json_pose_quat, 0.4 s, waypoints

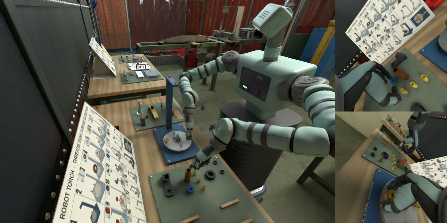R 455 3 52, -1 -1 -100, 46 89 -1, 32, tips 13 17 104, 20 61 105, 6 62 105. L 513 227 86, 0 0 -100, -98 -19 0, 12, tips 14 -22 90, 14 -56 91, 5 -37 62. Base. Camera 781 569 624, -28 -79 -55, -95 32 1
{"right": {"position": [0.455, 0.003, 0.052], "rotation": [0.002, -0.237, -0.972, 0.004], "gripper": 0.032, "thumb": [0.013, 0.017, 0.104], "index": [0.020, 0.061, 0.105], "middle": [0.006, 0.062, 0.105]}, "left": {"position": [0.513, 0.227, 0.086], "rotation": [0.001, 0.770, -0.638, 0.001], "gripper": 0.012, "thumb": [0.014, -0.022, 0.090], "index": [0.014, -0.056, 0.091], "middle": [0.005, -0.037, 0.062]}, "base": [0.000, 0.000, 0.000]}

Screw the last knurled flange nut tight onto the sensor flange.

{"right": {"position": [0.459, 0.004, 0.059], "rotation": [0.005, -0.243, -0.970, 0.002], "gripper": 0.022, "thumb": [0.013, 0.022, 0.105], "index": [0.020, 0.057, 0.105], "middle": [0.006, 0.057, 0.105]}, "left": {"position": [0.514, 0.227, 0.085], "middle": [0.005, -0.036, 0.062]}}
